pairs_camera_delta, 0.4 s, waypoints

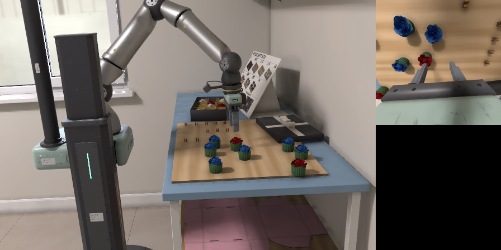R 167 1 1307, 10 95 29, -4 -29 96, 57. Camera 475, -6 -96 -29

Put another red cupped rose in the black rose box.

position x=+0 y=+15 z=-39 rotation rx=-0.4 ry=-0.6 rz=+2.1
